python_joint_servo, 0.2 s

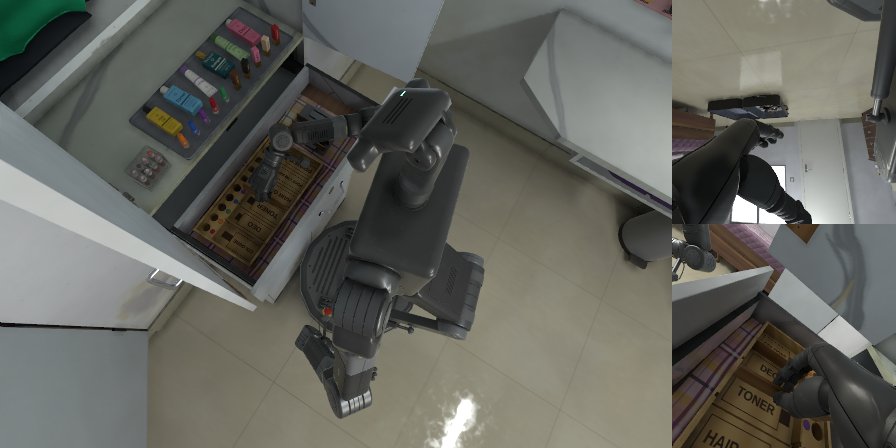R joints 26 28 -38 94 70 -62 -51, 412 -63 648, -1 17 -99, 20 97 16, 0, tips 14 40 125, 24 55 126, 6 56 125, -10 43 56, -22 41 51. L joints -10 35 -42 70 50 -110 47, -105 310 546, -92 -21 34, 40 -46 80, 96, tips 15 12 123, 21 -106 124, 4 -106 125, -13 -107 122, -28 -104 102. Torso joints 222. Base. Camera 117 309 1815, 4 -30 -95, -94 -34 7
right.servo_j([0.446, 0.487, -0.659, 1.644, 1.216, -1.084, -0.891])
right.gripper.move(0.000)
right.move_thumb(0.014, 0.040, 0.125)
right.move_index(0.024, 0.055, 0.126)
right.move_middle(0.006, 0.056, 0.125)
right.move_ring(-0.010, 0.043, 0.056)
right.move_little(-0.022, 0.041, 0.051)
left.servo_j([-0.181, 0.609, -0.733, 1.223, 0.877, -1.914, 0.828])
left.gripper.move(0.096)
left.move_thumb(0.015, 0.012, 0.123)
left.move_index(0.021, -0.106, 0.124)
left.move_middle(0.004, -0.106, 0.125)
left.move_ring(-0.013, -0.107, 0.122)
left.move_little(-0.028, -0.104, 0.102)
torso.move(0.222)
base.move(0.000, 0.000, 0.000)

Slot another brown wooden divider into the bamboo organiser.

right.servo_j([0.478, 0.391, -0.707, 1.579, 1.149, -1.054, -0.862])
right.move_thumb(0.017, 0.053, 0.120)
right.move_index(0.023, 0.048, 0.123)
right.move_middle(0.006, 0.050, 0.123)
right.move_little(-0.021, 0.041, 0.052)
